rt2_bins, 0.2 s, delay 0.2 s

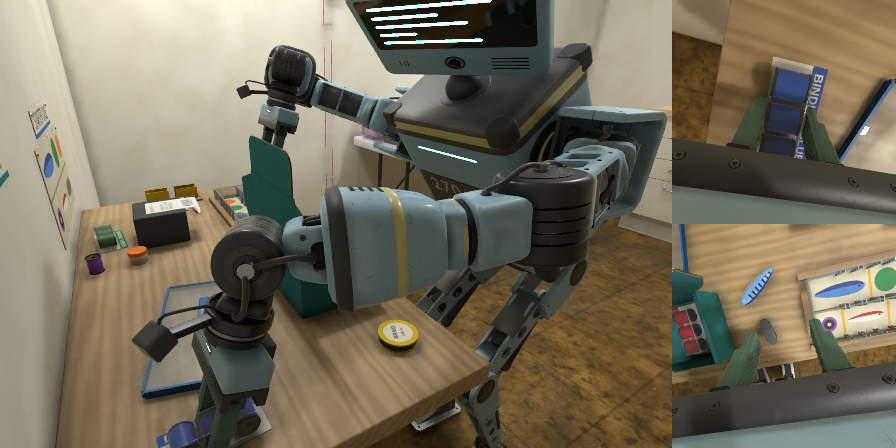R 493 -245 179, 31 0 -95, 0 -100 0, 54. L 759 259 16, 32 2 -95, 4 -100 0, 38. Base. Camera 787 589 390, -45 -80 -39, -87 50 -1

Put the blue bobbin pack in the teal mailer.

0 128 128 128 128 128 128 131 127 128 152 128 128 128 181 128 128 128
